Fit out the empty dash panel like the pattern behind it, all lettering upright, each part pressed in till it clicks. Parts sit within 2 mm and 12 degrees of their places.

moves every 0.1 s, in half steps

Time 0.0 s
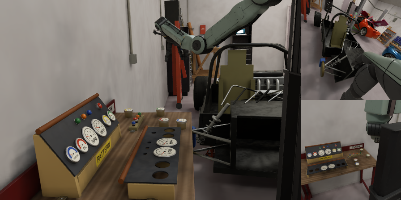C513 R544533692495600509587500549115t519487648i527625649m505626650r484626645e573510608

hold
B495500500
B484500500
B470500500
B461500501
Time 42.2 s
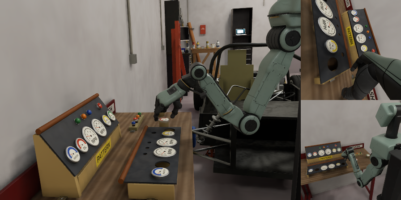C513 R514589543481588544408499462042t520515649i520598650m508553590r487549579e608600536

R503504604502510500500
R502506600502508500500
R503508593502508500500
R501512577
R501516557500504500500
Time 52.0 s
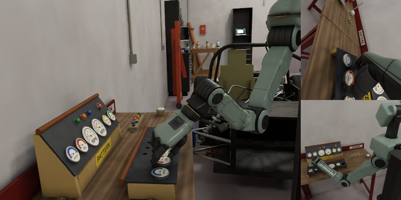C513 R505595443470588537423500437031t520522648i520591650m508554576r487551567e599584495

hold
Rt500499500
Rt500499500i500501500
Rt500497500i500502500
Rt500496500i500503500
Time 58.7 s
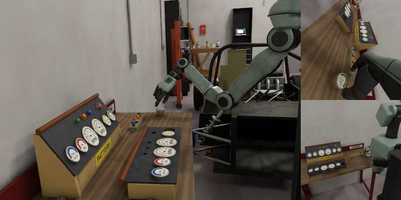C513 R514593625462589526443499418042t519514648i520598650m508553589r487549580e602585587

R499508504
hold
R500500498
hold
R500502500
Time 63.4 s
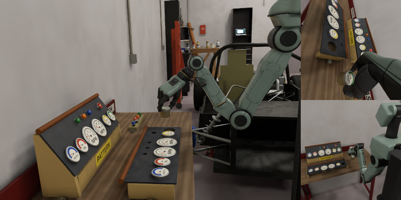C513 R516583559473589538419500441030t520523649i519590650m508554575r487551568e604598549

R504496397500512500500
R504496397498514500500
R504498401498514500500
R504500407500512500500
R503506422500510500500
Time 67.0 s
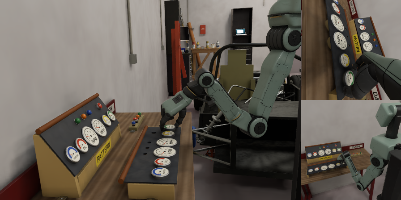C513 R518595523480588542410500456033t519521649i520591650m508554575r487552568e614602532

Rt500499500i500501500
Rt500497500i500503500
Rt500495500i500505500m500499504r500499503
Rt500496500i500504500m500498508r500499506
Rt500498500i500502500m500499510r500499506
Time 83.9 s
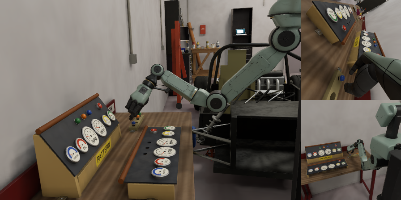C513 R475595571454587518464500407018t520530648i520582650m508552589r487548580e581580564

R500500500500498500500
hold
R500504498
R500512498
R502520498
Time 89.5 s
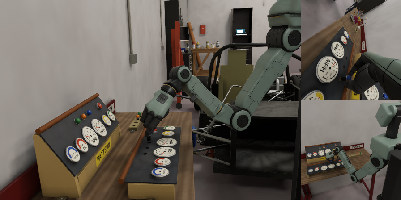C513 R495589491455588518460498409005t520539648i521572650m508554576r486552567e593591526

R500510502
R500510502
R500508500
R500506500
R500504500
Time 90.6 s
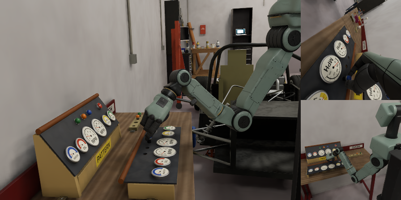C513 R495592491456588518460498409005t520539648i521572650m508554576r486552567e595592527

R500514500
R500516500
R500514500t502512496i502488496
Rt501504499i501496499
Rt500499500i500501500
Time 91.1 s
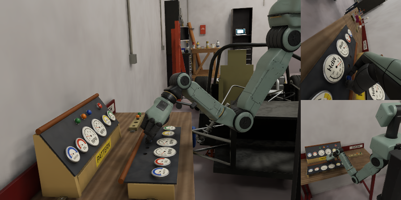C513 R495595491456588518460498409005t520539648i521572650m508554576r486552567e596593527

hold
Rt500499500i500501500
hold
Rt500497500i499503500
Rt500496500i499504500
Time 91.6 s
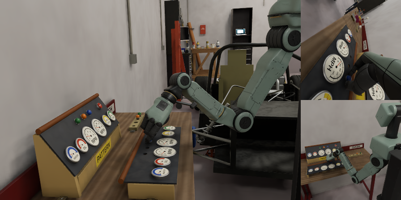C513 R495595491455588518460498409009t519536649i521574650m508554576r486552567e596593527

Rt500496500i499504500
Rt501496500i500502500
hold
R500492502i500499500
R500482502
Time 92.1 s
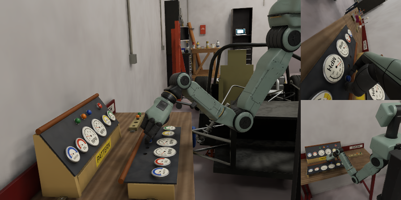C513 R495595491456588518460498409015t520531648i521578650m508554576r486552567e596593527

R500476502t500502500i500501500m500500502r500498504
R501476504i500501500m500499508r500497507
R504482511m500499506r500497509
R508490519m500497506r500498508
R511498522m500500506r500499506
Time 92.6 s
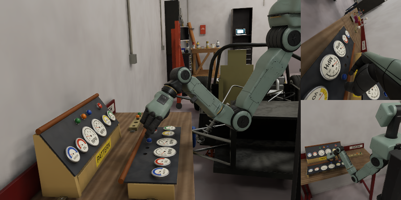C513 R496590493455588518460498409013t520533648i521579650m508552582r486549576e594592528

R510502520m500500506
R507508513m500502504
R501512506m500500503
R500512500
R500514500
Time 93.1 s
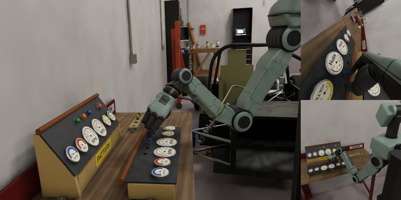C513 R497591496455588517460498409013t520533648i520579650m508552589r486548579e596594530

R500522500
R500532500
R500538500
R500544500
R500544500
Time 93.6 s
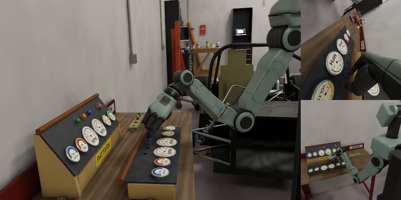C513 R497592496452587516459494409013t520533648i520578650m508552590r486548579e598595530

hold
R500542500
hold
R500538500i500501501
R500520500
R500500500i500501501
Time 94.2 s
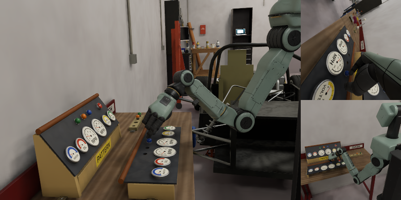C513 R497592496452587515459494409013t520533648i520579650m508552590r486548579e598595530

R498490502
R498486509t500498500i500502500
R496482529502502500500t499497500i499503499
R492486551502504500500
R488492572502504500500i500501500
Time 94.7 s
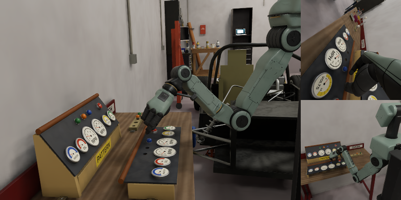C513 R496588503455588518458498409017t519531648i520582650m508552590r486548579e594593532

R485498585502506500500
R483500595500506500500
R484502601500506500500
R484502601502508500500
R481502600502508500500
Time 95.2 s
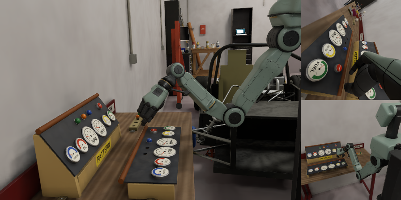C513 R492588526456588521454498411017t519530648i520582650m508552590r486548579e593592543

R481504600502506500500
R482504602502506500500
R484504601502508500500
R484502601502508502500
R481502600502506502500
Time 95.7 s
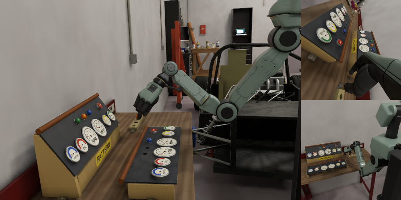C513 R487589557458587525448499415017t519530648i520582650m508552590r486548579e590589555

R482504602502506500500
R482504602502508500500
R483506599502508502500
R485506597502508502500
R486508591
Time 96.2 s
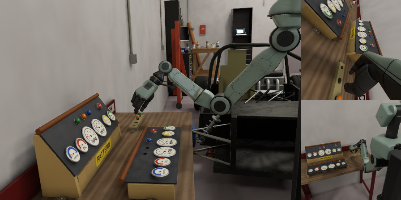C513 R482591585460587529442500418017t519530648i520582650m508552590r486548579e587583567

R486510574500504500500
R489512557500506500500
R495514536502504502500
R499514515
R499508504
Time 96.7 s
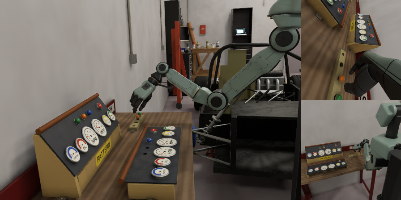C513 R480594598460587530440500420017t519530648i520582650m508552590r486548579e586580573

hold
R500500500
hold
R502502498
R500510498
R500518498
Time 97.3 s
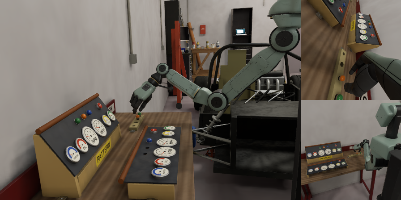C513 R480595599460587530440500420017t519530648i520582650m508552590r486548579e586581573

R500522498
R500524500
R500524500
R500520500t500502500i500497500
R500512500t500505500i500494500
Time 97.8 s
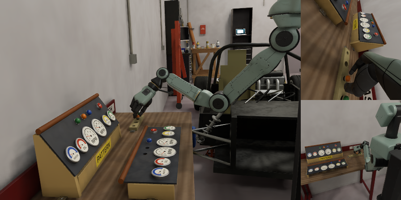C513 R480602598460587530440500420017t519531648i520581650m508552590r486548579e588582572

R500508500t500508500i500494500
Rt500510500i501494500
Rt500503500i501494500
Ri500497500
Rt501504499i501493498m500500499
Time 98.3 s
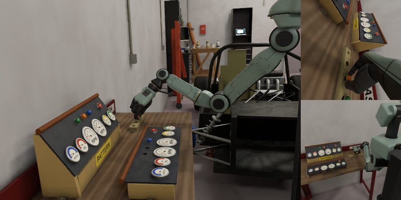C513 R480603598460587530440500420007t519537649i521574651m508552590r486548579e588583572

Rt502512497i502488496m500500496r500500497
Rt502517495i503484495r500500496
R500496500i502486495m500500496
R500490500t502517495i502484495m500500496r500500497
R500480500m500500496r500500497
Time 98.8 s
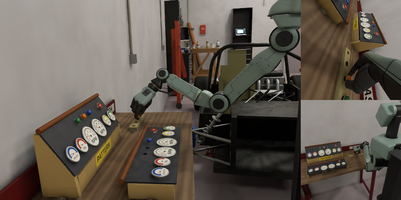C513 R480602598460587530440500420004t519539648i521572650m508552585r486548575e588583572

R500472500m500500496r500501497
R500466500m500500496r500501497
R502468500m500500496r500501497
R500474500
R500482500m500501497r500501497
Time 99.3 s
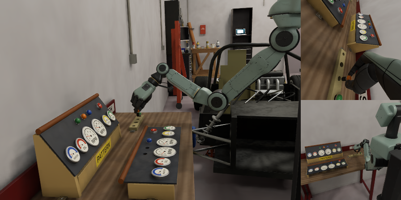C513 R480595598460586530440500420004t519539648i521572650m509552579r486549571e586580573

R500490500
R500496500
Rm500501499r500502499
hold
R500498500
R500490498
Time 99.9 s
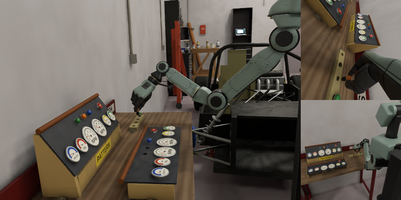C513 R480593598460587530440500420005t519539648i521572650m509554576r486552568e585580573

R500482492
R503476473498502500500
R506474450
R507476423
R509482404
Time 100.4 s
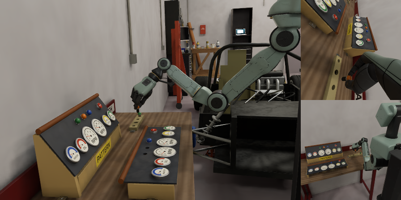C513 R481586588460587530439499421005t519539648i521572650m509554576r486552568e585581569

R511490394
R511492392500502500500
R510494390
R510494390
R511494392498500498500
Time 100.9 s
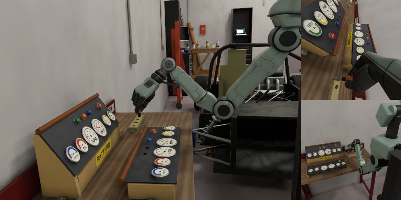C513 R484584561460587531438500421005t519539648i521572650m509554576r486552568e587587554

R511494392
R512496389498502500500
R512496389
R510494390
R511496392
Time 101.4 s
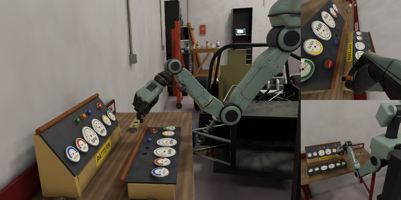C513 R487583528461587530437499422005t519539648i521572650m509554576r486552568e588589539

R511496392498500500500
R511496392498502500500t504517495
R511498392
R511498392
R511500394498500500500
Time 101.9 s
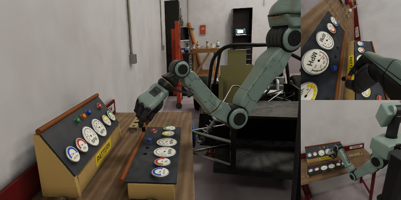C513 R490582498461587530436499423005t520539649i521572650m509554576r486552568e589588524

R510506400
R510514416
R508522437500502500500
R503524465
R502520487
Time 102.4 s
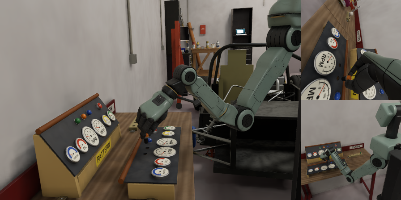C513 R492586478462587531435499424005t520539649i521572650m509554576r486552568e592587514

R502512498498498500500
hold
hold
hold
R500504502
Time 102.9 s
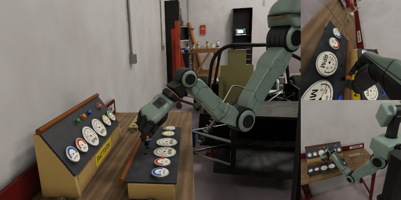C513 R492588477462587530436498423005t520539649i521572650m509554576r486552568e592588515

R501506504
R503506504498500500500
R503506504
R500508502
R500506500
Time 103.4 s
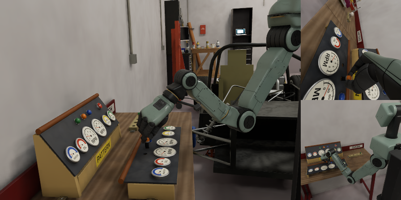C513 R493590478461588529436497423005t520539649i521572650m509554576r486552568e594589516

R500506500
R500506500
R500508500
R500508500
Rt502517495
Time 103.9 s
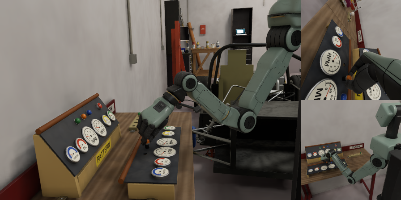C513 R493592478462588529436497423005t520539649i521572650m509554576r486552568e594590516

hold
hold
R500506502
R500514502
R500518500
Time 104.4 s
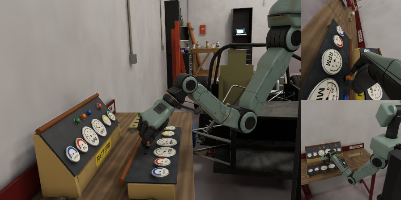C513 R493594478462588529436497423005t520539649i521572650m509554576r486552568e595590516

R500514500t501513496i502488496
R500508500t501504499i501496499
Rt500499500i500501500
hold
Rt500499500
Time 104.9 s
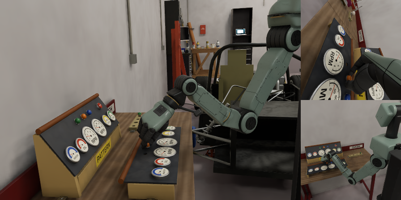C513 R493595478462588529436497423008t519538649i521574651m509554576r486552568e596591517

Ri500501500
Rt500497500i499503500
Rt501495500i499506500m500499503r500498503
Rt500494500i499505499m500499504r500497507
Rt501495500i500502500m499499509r500497508
